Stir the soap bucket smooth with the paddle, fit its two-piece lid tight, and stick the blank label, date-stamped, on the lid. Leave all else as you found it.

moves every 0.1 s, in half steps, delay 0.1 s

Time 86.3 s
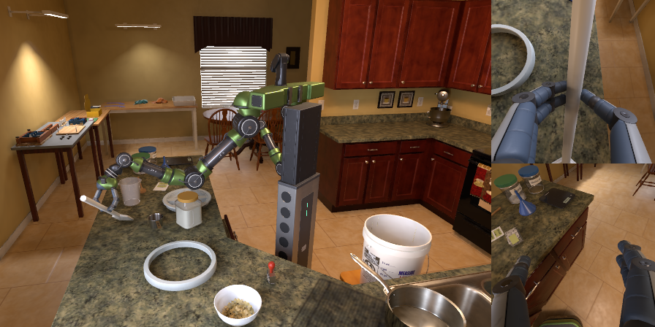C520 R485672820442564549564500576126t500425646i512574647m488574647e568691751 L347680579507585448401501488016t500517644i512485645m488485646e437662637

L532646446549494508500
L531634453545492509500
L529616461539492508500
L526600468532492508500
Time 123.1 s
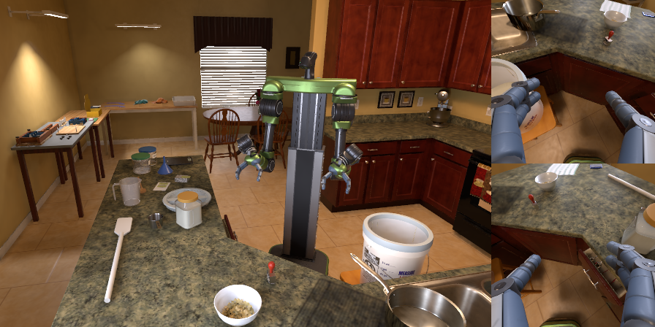C520 R502672668476564427405500531099t500441645i512558647m488558647e536691767 L611672632476564427405500531099t500559646i512442647m488442647e648691734

B473483430
B476484436
R504498501 B479486444
B481488451
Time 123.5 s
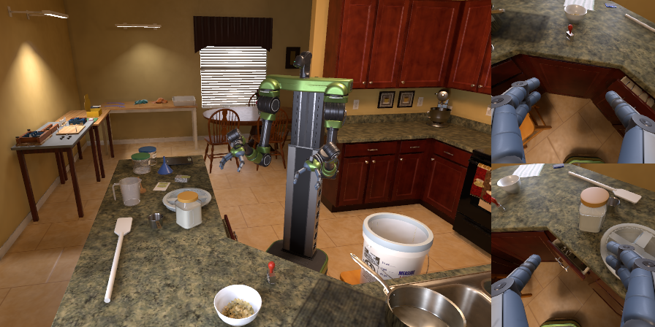C520 R478672703462564433413500549099t500441645i512558647m488558647e531691794 L578672646462564433413500549099t500559646i512442647m488442647e634691738

B485490460
B489492469
L504500499 B492495479
B495497488
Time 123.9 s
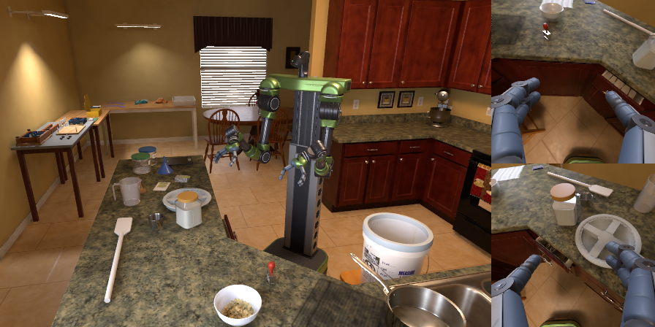C520 R468672724455564438419500559099t500441645i512558647m488558647e531691810 L561672656455564438419500559099t500559646i512442647m488442647e626691742

hold
hold
hold
hold
